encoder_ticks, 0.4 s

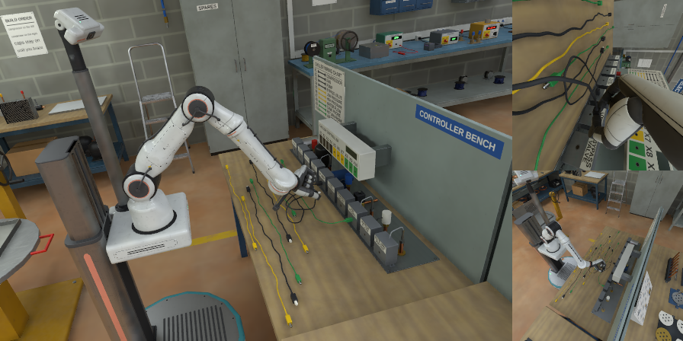R joints 9 39 110 -60 -53 -15, 743 53 77, 78 -1 -62, 1 100 0, 2, tips 25 51 154, 26 83 157, 9 64 89, -15 61 79, -32 60 72. Torso joints 546. Base. Camera 278 -1170 912, 15 87 -47, 97 -22 -11
2150,2487,3300,1365,1445,1875,2,25,51,154,26,83,157,9,64,89,-15,61,79,-32,60,72,546,0,0,2048

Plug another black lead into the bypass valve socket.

2161,2505,3282,1358,1438,1879,0,27,59,151,27,73,152,9,64,88,-15,62,77,-32,60,71,546,0,0,2048
